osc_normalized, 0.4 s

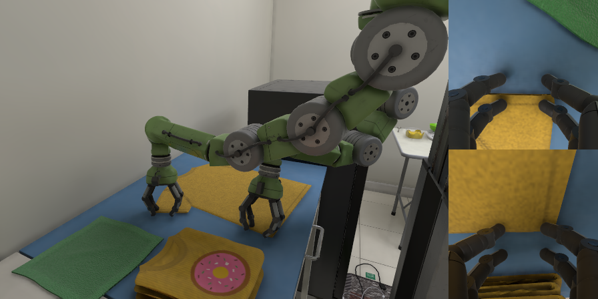R 343 105 22, 4 34 -94, -99 14 0, 41, tips 18 -29 146, 18 29 146, -18 29 147, -18 -29 147. L 649 138 18, -5 13 -99, 92 40 1, 42, tips 18 29 147, 18 -29 147, -18 -29 146, -18 28 146. Base. Camera 161 702 488, 41 -84 -35, -90 -43 -1

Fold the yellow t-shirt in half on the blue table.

[0.014, -0.001, 0.000, 0.000, 0.000, 0.000, 0.88, -0.001, 0.101, -0.032, 0.000, -0.156, -0.050, 0.000, -0.152, -0.045, 0.000, 0.152, -0.045, 0.000, 0.000, 0.000, 0.000, 0.000, 0.000, 0.50, 0.000, -0.029, -0.002, 0.000, 0.027, -0.001, 0.000, 0.033, -0.001, 0.000, -0.032, -0.004, 0.000, 0.000, 0.000]
